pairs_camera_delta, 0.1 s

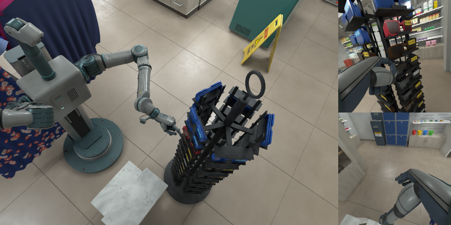R -735 227 666, 51 61 60, -66 73 -19, 93, tips 15 -10 122, 21 103 119, 4 105 123, -13 105 119, -28 101 98. L 10 122 1073, 22 85 48, -96 10 27, 0, tips 32 -78 95, 29 -107 117, 6 -29 74, -8 -26 69, -19 -29 64. Camera 1857, 7 -50 -87

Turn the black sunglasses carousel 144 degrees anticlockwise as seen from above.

R: position x=+0 y=+0 z=+0 rotation rx=+0.0 ry=+0.0 rz=-0.1 | L: position x=-3 y=+27 z=-13 rotation rx=+3.2 ry=+0.5 rz=-2.9 thumb thumb_x=+0 thumb_y=+0 thumb_z=+0 index index_x=+2 index_y=+0 index_z=+0 middle middle_x=+0 middle_y=+0 middle_z=+0 ring ring_x=+0 ring_y=+0 ring_z=-1 little little_x=+1 little_y=+0 little_z=+0
